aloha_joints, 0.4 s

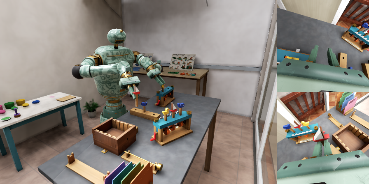R joints 96 49 -81 92 67 -82 -94, 706 -324 214, 73 -19 -66, -24 -97 1, 9. L joints 82 5 -65 92 71 -133 -55, 624 15 206, 70 15 -70, 23 -97 2, 31. Torso joints 234. Base. Camera 1311 -876 503, -69 65 -31, 69 72 -4
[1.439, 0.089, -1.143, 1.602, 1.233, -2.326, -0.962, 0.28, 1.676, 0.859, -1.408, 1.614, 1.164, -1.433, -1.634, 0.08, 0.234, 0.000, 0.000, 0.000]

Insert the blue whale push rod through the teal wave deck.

[1.438, 0.092, -1.142, 1.605, 1.233, -2.325, -0.963, 0.28, 1.677, 0.857, -1.409, 1.614, 1.164, -1.436, -1.631, 0.00, 0.234, -0.011, -0.091, -0.036]
